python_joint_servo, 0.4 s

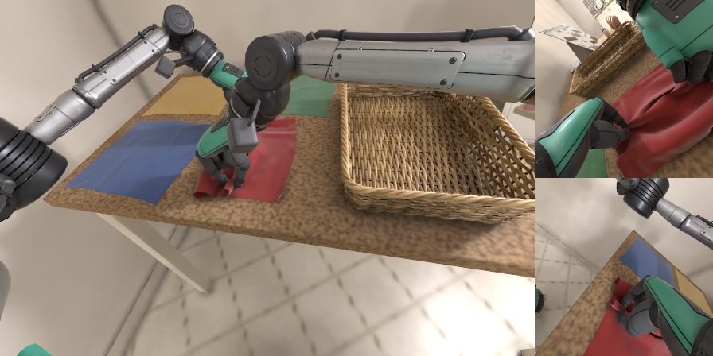R joints 118 2 -91 84 109 -55 -20, 446 221 813, -1 -1 -100, -14 99 0, 0, tips 16 39 122, 17 54 123, 7 45 63, -10 43 56, -22 42 51. L joints 101 56 -69 77 114 -83 -61, 614 258 815, 1 -1 -100, -15 99 -1, 0, tips 15 -48 124, 15 -62 126, 6 -44 66, -10 -42 58, -21 -40 53. Torso joints 82. Base. Head 22 28. Camera 242 34 1096, 59 33 -73, 35 -93 -14
right.servo_j([2.064, 0.027, -1.592, 1.466, 1.899, -0.956, -0.342])
right.gripper.move(0.000)
right.move_thumb(0.016, 0.039, 0.122)
right.move_index(0.017, 0.054, 0.123)
right.move_middle(0.007, 0.045, 0.063)
right.move_ring(-0.010, 0.043, 0.056)
right.move_little(-0.022, 0.042, 0.051)
left.servo_j([1.766, 0.971, -1.197, 1.349, 1.989, -1.442, -1.060])
left.gripper.move(0.000)
left.move_thumb(0.015, -0.048, 0.124)
left.move_index(0.015, -0.062, 0.126)
left.move_middle(0.006, -0.044, 0.066)
left.move_ring(-0.010, -0.042, 0.058)
left.move_little(-0.021, -0.040, 0.053)
torso.move(0.082)
base.move(0.000, 0.000, 0.000)
head.move(0.386, 0.488)

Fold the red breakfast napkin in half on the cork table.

right.servo_j([2.064, 0.022, -1.589, 1.458, 1.901, -0.959, -0.345])
right.move_thumb(0.016, 0.042, 0.121)
right.move_index(0.017, 0.052, 0.122)
right.move_middle(0.007, 0.044, 0.063)
right.move_little(-0.021, 0.042, 0.051)
left.servo_j([1.768, 0.971, -1.198, 1.348, 1.985, -1.446, -1.058])
left.move_thumb(0.016, -0.057, 0.120)
left.move_index(0.017, -0.049, 0.122)
left.move_middle(0.006, -0.045, 0.063)
left.move_ring(-0.010, -0.042, 0.057)
left.move_little(-0.021, -0.041, 0.051)
head.move(0.385, 0.488)
